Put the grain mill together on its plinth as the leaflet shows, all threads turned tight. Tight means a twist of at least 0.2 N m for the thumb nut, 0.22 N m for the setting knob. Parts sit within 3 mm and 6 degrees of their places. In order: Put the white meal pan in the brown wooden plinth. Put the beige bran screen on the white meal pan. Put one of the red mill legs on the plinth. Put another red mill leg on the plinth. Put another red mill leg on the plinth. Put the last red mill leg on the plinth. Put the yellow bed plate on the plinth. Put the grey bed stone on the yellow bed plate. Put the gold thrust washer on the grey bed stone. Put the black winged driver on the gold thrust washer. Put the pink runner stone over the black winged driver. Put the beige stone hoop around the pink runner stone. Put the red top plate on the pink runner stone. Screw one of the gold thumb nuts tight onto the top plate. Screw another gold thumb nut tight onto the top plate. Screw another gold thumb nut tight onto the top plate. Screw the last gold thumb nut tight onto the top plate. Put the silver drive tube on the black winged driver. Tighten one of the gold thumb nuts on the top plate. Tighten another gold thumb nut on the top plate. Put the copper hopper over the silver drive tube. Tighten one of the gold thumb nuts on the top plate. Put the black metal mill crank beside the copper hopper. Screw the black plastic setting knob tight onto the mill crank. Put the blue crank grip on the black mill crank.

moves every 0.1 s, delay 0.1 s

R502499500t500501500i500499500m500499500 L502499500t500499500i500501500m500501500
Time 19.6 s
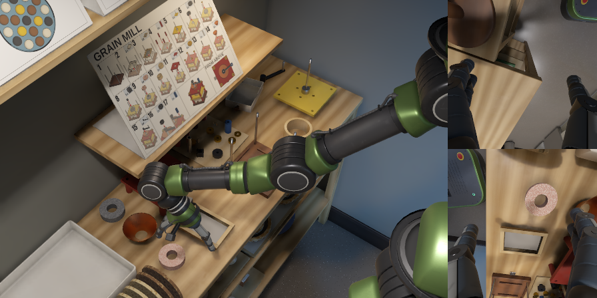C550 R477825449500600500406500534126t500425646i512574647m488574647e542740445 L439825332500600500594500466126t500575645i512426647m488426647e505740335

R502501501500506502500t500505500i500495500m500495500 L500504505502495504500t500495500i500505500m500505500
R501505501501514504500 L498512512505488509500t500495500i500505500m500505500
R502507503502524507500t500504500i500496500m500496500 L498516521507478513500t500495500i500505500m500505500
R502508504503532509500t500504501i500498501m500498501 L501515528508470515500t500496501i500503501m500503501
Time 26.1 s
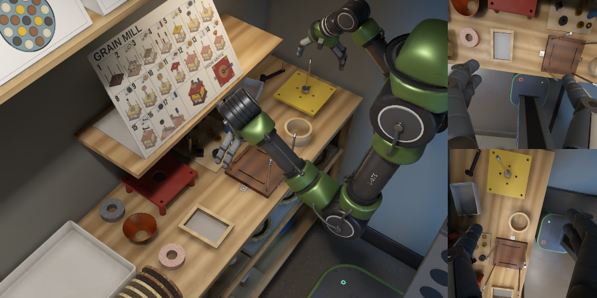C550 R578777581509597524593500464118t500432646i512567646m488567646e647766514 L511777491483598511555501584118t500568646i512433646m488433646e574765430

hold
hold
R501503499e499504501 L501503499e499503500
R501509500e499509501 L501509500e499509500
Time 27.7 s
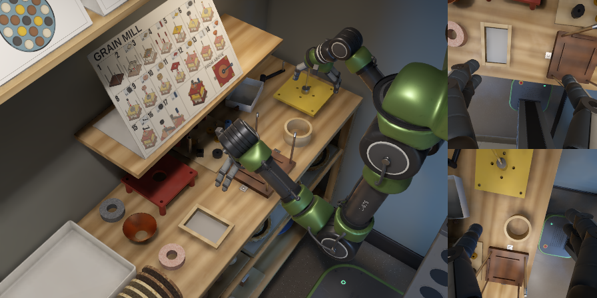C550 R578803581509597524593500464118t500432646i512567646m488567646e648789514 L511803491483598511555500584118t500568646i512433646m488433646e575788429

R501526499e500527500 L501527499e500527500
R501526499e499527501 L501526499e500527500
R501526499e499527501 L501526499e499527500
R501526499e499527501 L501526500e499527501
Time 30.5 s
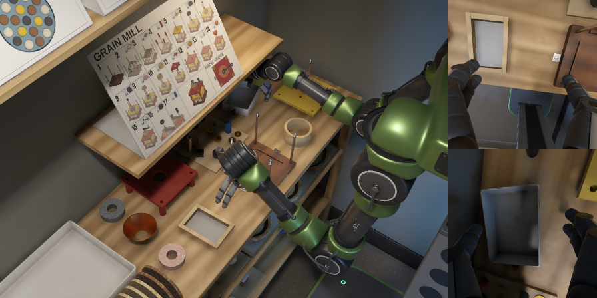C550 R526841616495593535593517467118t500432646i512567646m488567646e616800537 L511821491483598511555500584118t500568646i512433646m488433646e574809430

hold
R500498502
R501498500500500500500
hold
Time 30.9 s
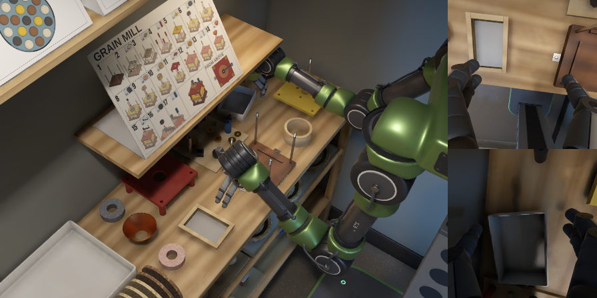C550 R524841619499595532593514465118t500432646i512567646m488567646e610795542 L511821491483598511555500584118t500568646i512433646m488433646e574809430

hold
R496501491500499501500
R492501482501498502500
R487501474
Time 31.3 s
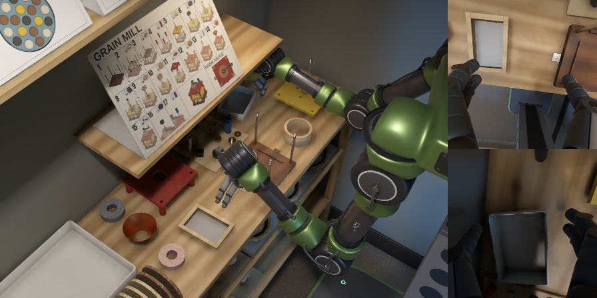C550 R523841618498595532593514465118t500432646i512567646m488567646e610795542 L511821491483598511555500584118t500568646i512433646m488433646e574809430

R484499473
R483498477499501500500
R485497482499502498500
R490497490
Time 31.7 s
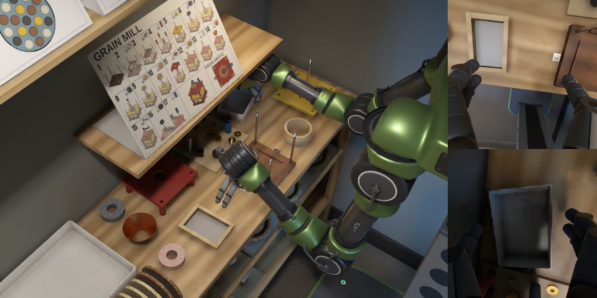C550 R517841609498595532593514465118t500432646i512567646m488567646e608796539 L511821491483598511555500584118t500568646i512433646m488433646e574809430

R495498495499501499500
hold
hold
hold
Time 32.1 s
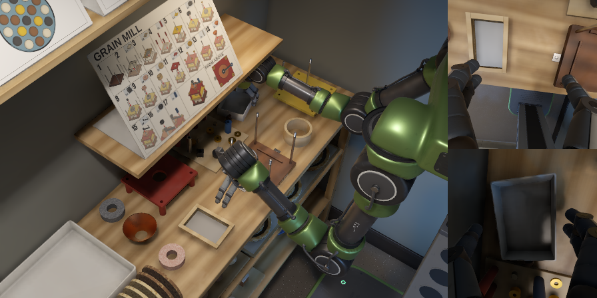C550 R516841608499595532593513464118t500432646i512567646m488567646e607795539 L511821491483598511555500584118t500568646i512433646m488433646e574809430

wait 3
R501499500
hold
hold
R501505500499501498500
R501511500497501496500
R500515500496501494500
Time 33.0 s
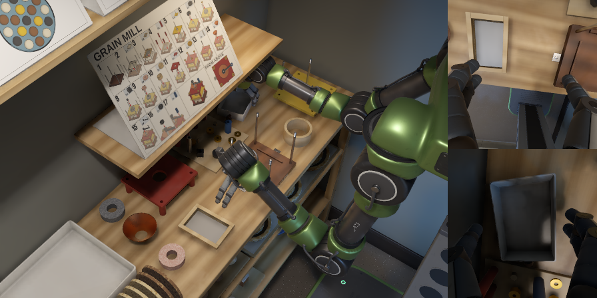C550 R516843608501595530593511464118t500432646i512567646m488567646e606794539 L511821491483598511555500584118t500568646i512433646m488433646e574809430

R500515500495501493500
R500513500496500494500
R501511500496500495500t500504500i500495500m500495500
Rt500505500
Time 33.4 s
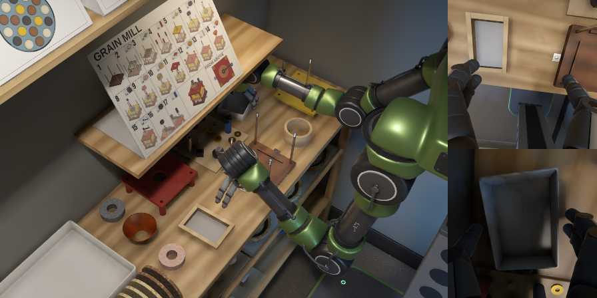C550 R516847608507596526593503463118t500432646i512567646m488567646e602791541 L511821491483598511555500584118t500568646i512433646m488433646e574809430

Ri500495500m500495500
Rt500504500i500495500m500495500
Rt500504500i500495500m500495500
Rt500504500i500495500m500495500
Rt500504500i500495500m500495500
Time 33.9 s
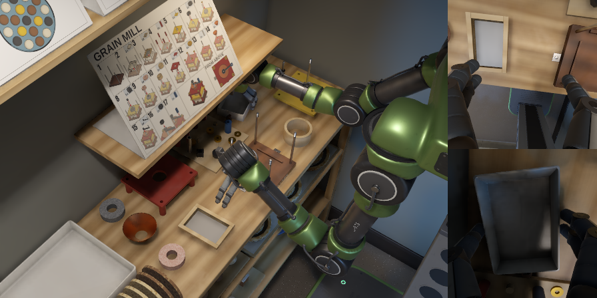C550 R516849608509597524593501463103t500439646i512559647m488559647e601790543 L511821491483598511555500584118t500568646i512433646m488433646e574809430

Rt500504500i500495500m500495500
Rt500499500i500495500m500499500
Rt500505501i500496501m500496501
Rt500513501i500492501m500491501
Rt500519501i500488501m500487501
hold
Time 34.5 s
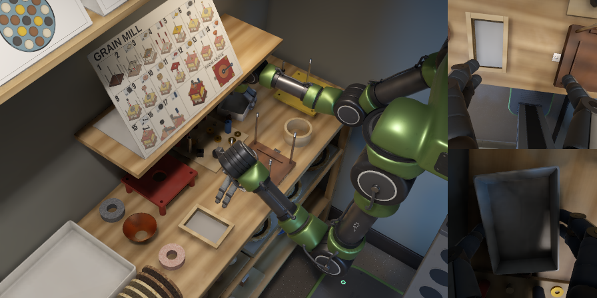C550 R516849608509597524593501463096t500442646i512555647m488555647e601790543 L511821491483598511555500584118t500568646i512433646m488433646e574809430

R500497499t500517501i500486501m500486501
R501494499
R507491496502497502500
R514490491504494505500
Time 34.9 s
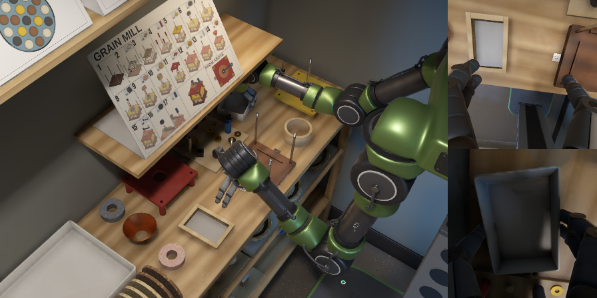C550 R516848608509597524593501463095t500443646i512555647m488555647e601790543 L511821491483598511555500584118t500568646i512433646m488433646e574809430

R525489483506489508500
R532485477506486509500
R540478471505483508500
R544471468503481505500
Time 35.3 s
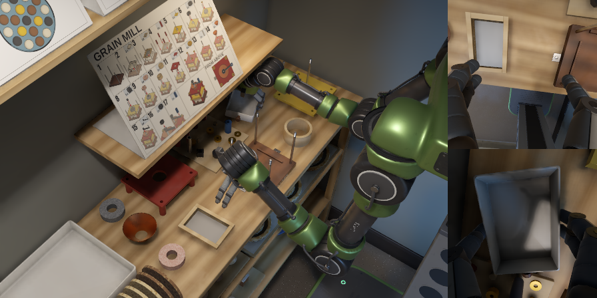C550 R524844603497595531596511475095t500443646i512555647m488555647e613799536 L511821491483598511555500584118t500568646i512433646m488433646e574809430

R546464466501479501500
R545460465500478498500
R543456465499478496500
R541455464498477495500
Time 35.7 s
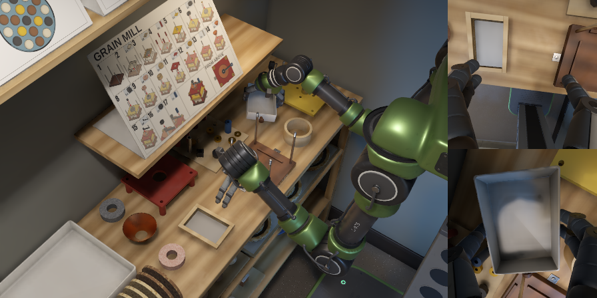C550 R539832592488594531599513499095t500443646i512555647m488555647e629806527 L511821491483598511555500584118t500568646i512433646m488433646e574809430

R537452463498476495500
R533451462498475495500
R525449459499474495500
R516449457499473495500
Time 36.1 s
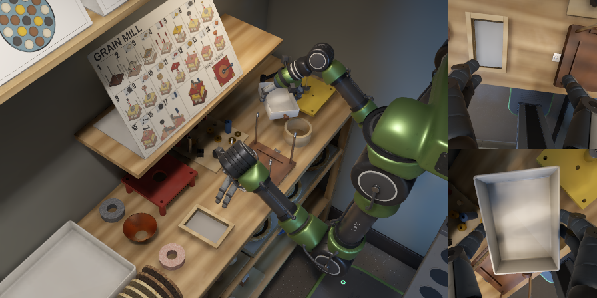C550 R550817579485595526596508526095t500443646i512555647m488555647e635808524 L511821491483598511555500584118t500568646i512433646m488433646e574809430

R503453452499473495500
R491459448499474495500
R480469443500476496500
R473478441501478496500
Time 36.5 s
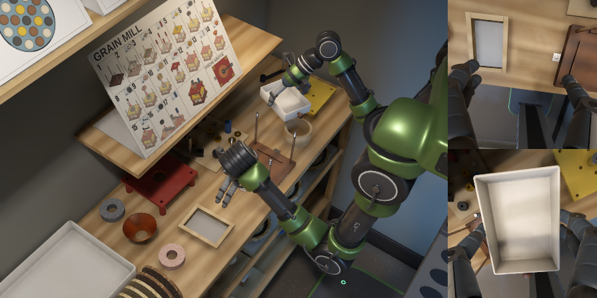C550 R551802563482596521584504554095t500443646i512555647m488555647e631807526 L511821491483598511555500584118t500568646i512433646m488433646e574809430

R468489440501480497500
R466499441501481498500
R467514445501483499500
R471528453500486500500
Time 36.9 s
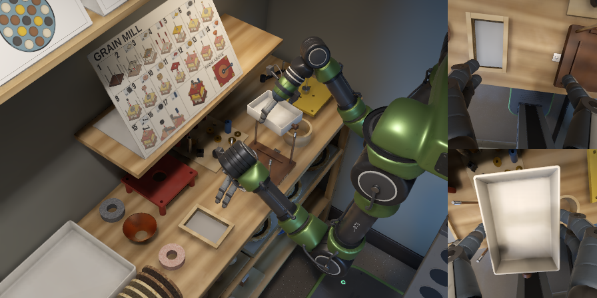C550 R541799544481596518569500572095t500443646i512555647m488555647e622805524 L511821491483598511555500584118t500568646i512433646m488433646e574809430

R481543468499490500500
R491553483499494500500
R498559494
R501561499
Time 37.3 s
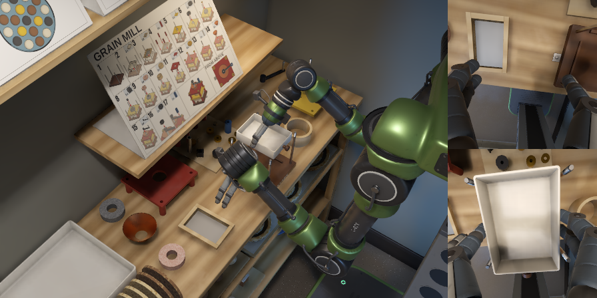C550 R534813533480597516561499580095t500443646i512555647m488555647e624806519 L511821490483598511555500584118t500568646i512433646m488433646e574809430

R501560500
R502558500
R501549500
R502539500
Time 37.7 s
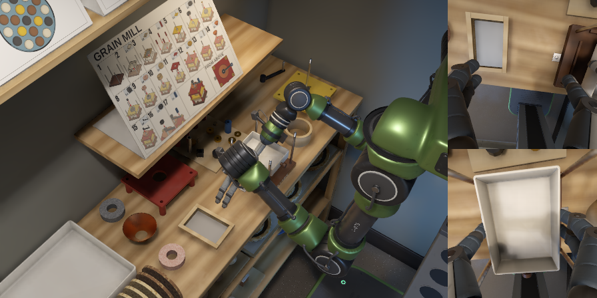C550 R534833533480597516560500580095t500443646i512555647m488555647e633808517 L511821491483598511555500584118t500568646i512433646m488433646e574809430

R501523500
hold
hold
hold
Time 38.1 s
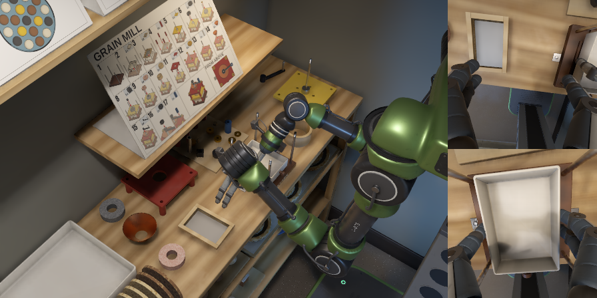C550 R534841533480597516560500580095t500443646i512555647m488555647e637809516 L511821491483598511555500584118t500568646i512433646m488433646e574809430

hold
R501499500500500501500
R502500501501500502500
R503501501
R502503501
R502505500
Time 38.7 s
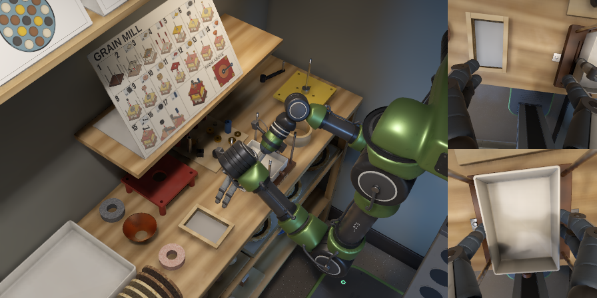C550 R534842534478596516560500580095t500443646i512555647m488555647e638809515 L511821491483598511555500584118t500568646i512433646m488433646e574809430

R501507500
R501507499
hold
R501502499
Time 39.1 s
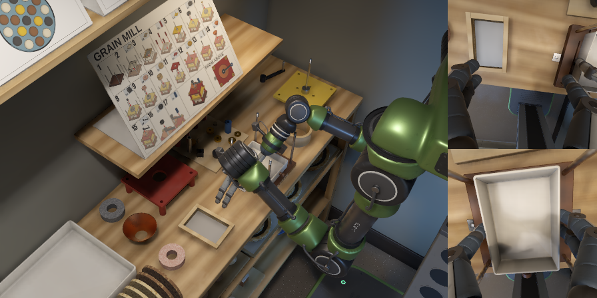C550 R534844534478596517560500580095t500443646i512555647m488555647e638809515 L511821491483598511555500584118t500568646i512433646m488433646e574809430

hold
hold
R501501500t500510501i500492501m500491501 L491508493
Rt500502500i500499500m500499500 L480518486501499501500
Rt500499500i500501500m500501500 L468528479
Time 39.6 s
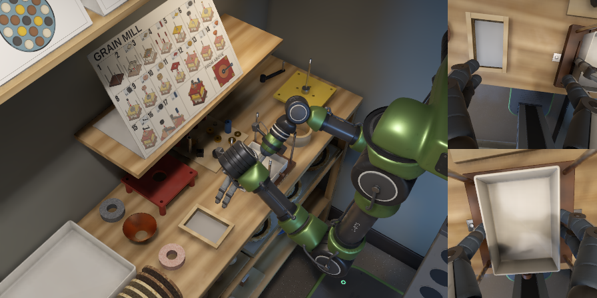C550 R534844534478596517560500580095t500443646i512555647m488555647e639809515 L510821490483598511555500584118t500568646i512433646m488433646e574809430

Rt500498500i500502500m500503500 L463533474
Rt500497500i500503500m500503500 L461535473500500500500
R501498500t500495500i500506500m500505500 L464535474500501500500
R501484500t500496500 L472531479
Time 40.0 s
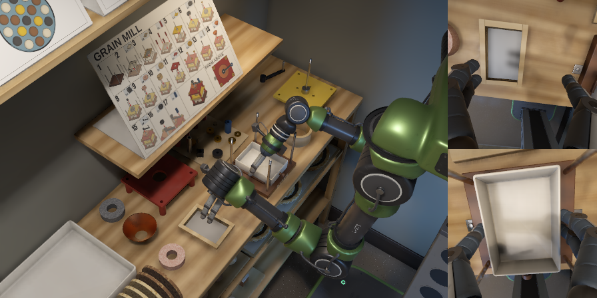C550 R534845534478596517560500580100t500440645i512557647m488558647e639809515 L499832483482598512554500584118t500568646i512433646m488433646e572809429

R501467500501499500500i500504500m500504500 L481525486
R501450500502497501500t500497500i500504500m500505500 L491516492
R501440502504494501500t500497500
R504434508506492501500m500502500
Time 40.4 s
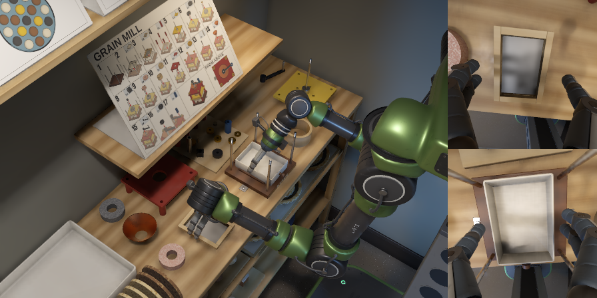C550 R534836534477596517559500580110t500436645i512563647m488563647e637809516 L491841477483598512555499583118t500568646i512433646m488433646e570808428

R509435517509491501500
R517442529514491501500
R524451540518491502500 L501499500
R529461548522492503500
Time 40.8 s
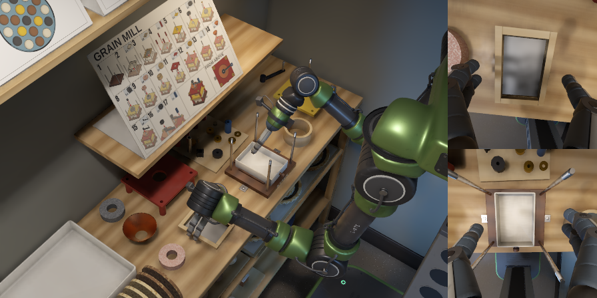C550 R536815539474593524551493586115t500433645i512565647m488565647e630807518 L490842477482598512555500584118t500568646i512433646m488433646e570808428

R531468554523493504500
R532476558524493504500
R532483560524492503500
R529497561525487501500
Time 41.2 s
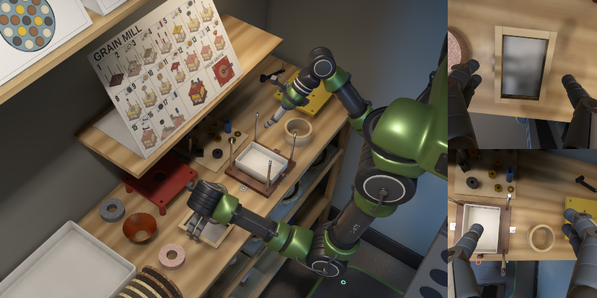C550 R546803556466583544544473586115t500433645i512565647m488565647e632808520 L491842477482598512555500584118t500568646i512433646m488433646e570808428

R526512560526481497500
R523527556526475493500
R520536549525469489500
R517538541524465487500
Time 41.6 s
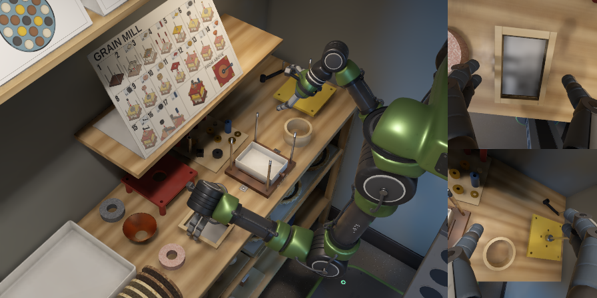C550 R554805577457569558527448581115t500433645i512565647m488565647e640809519 L491842477482598512555500584118t500568646i512433646m488433646e570808428

R515537535523463486500
R514533530521461486500
R514529526519461486500
R514525523518460486500
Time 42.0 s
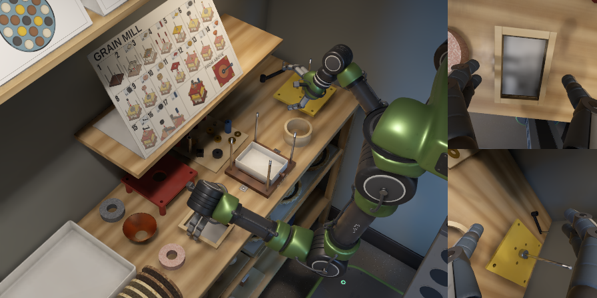C550 R559817590443561555486427567115t500433645i512565647m488565647e644809518 L491842477482598512555500584118t500568646i512433646m488433646e570808428

R514521522517460486500
R515517520516459485500
R515513519515459485500
R515509518515460483500
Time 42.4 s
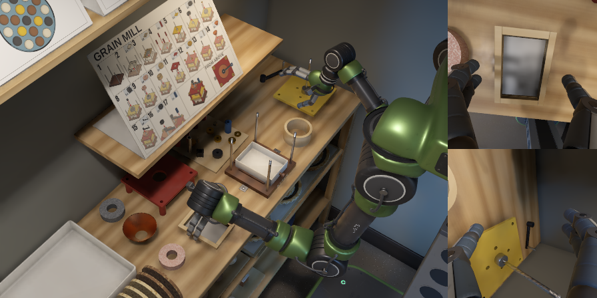C550 R563825598431562537449422536115t500433645i512565647m488565647e643809521 L491842477482598512555500584118t500568646i512433646m488433646e570808428

R515507517514461481500
R515502515514462479500
R516499513514463476500
R516495511515465474500
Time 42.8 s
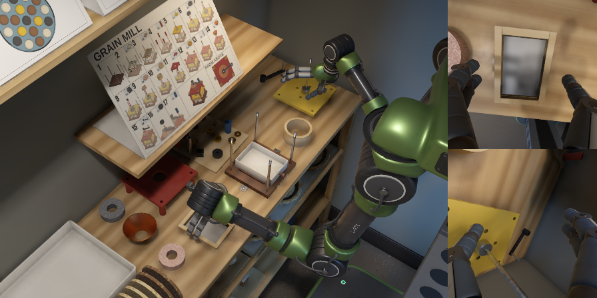C550 R568828604432572516427432494115t500433645i512565647m488565647e639808528 L491842477482598512555500584118t500568646i512433646m488433646e570808428

R517491509516468471500
R517488508518471470500
R517486506521473470500
R517485505523475471500
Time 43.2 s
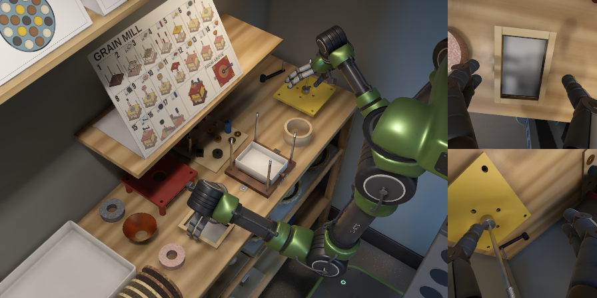C550 R574826607453588508420462454115t500433645i512565647m488565647e634806532 L491842477482598512555500584118t500568646i512433646m488433646e570808428

R516486504524477473500
R514488503522481479500
R511490502518486485500
R508494501512492491500
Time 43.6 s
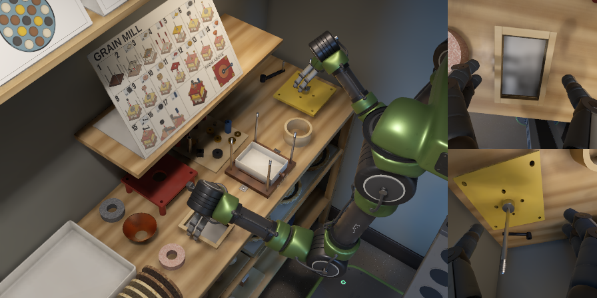C550 R580822610478595523431502428115t500433645i512565647m488565647e634807528 L491842477482598512555500584118t500568646i512433646m488433646e570809428

R504497500
hold
hold
hold
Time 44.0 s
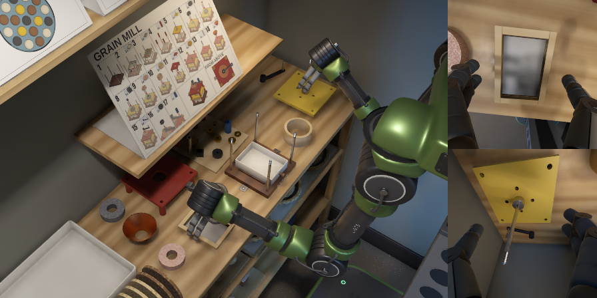C550 R582820610484593532437515424115t500433645i512565647m488565647e636808525 L491842477482598512555500584118t500568646i512433646m488433646e570808428

hold
L501510500499501500500
L501520500
L501527500
L501526500
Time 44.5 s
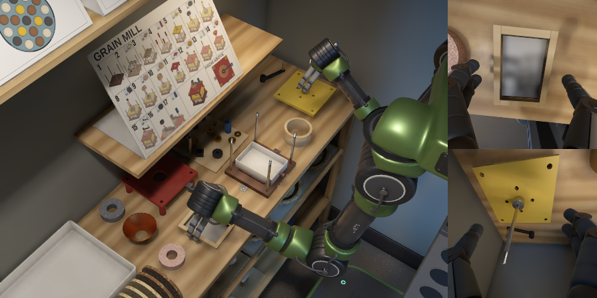C550 R582821610484593532437515424115t500433645i512565647m488565647e636808525 L491844477483598511556500583118t500568646i512433646m488433646e570809428

L500518499
hold
hold
Lt500496500i500505500m500505500
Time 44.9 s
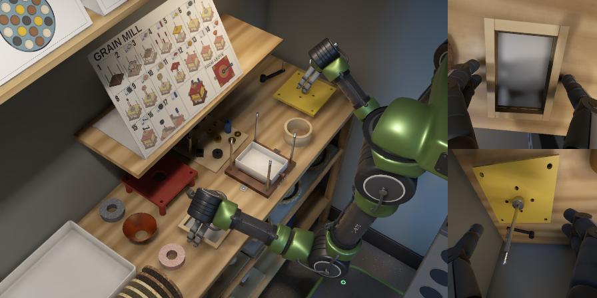C550 R581821610484593532437515424115t500433645i512565647m488565647e636808525 L490851477483598511556501583118t500568646i512433646m488433646e571809428

L501499500
Lt500496500i500505500m500505500
Lt500496500i500505500m500505500
Lt500496500i500505500m500505500
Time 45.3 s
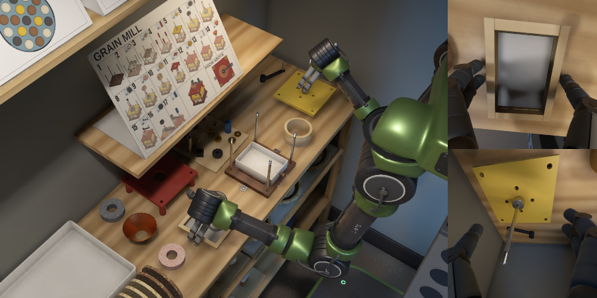C550 R581821610484593532437515424115t500433645i512565647m488565647e636808525 L491852477483598511556501583108t500563646i512438647m488438647e571809428

Lt500496500i500505500m500505500
Lt500496499i500505500m500505500
Lt500496499i500505500m500506500
Lt500501500i500501500m500506500
Lt500496501i500503501m500503501
